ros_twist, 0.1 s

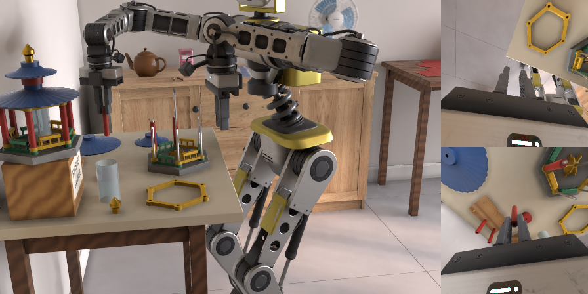R 493 -100 975, 0 0 -100, -76 65 0, 14. L 321 309 1014, 0 0 -100, -17 -98 0, 22. Base. Camera 825 1357 1358, -41 -85 -33, -90 44 -2

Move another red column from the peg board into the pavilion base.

right_twist: {linear: {x: -0.184, y: 0.148, z: 0.110}, angular: {x: 0.00, y: 0.00, z: 0.00}}
right_gripper: {position: 0.000}
left_twist: {linear: {x: 0.000, y: 0.000, z: 0.000}, angular: {x: 0.00, y: 0.00, z: 0.00}}
left_gripper: {position: 0.022}
cmd_vel: {linear: {x: 0.000, y: 0.000}, angular: {z: 0.00}}
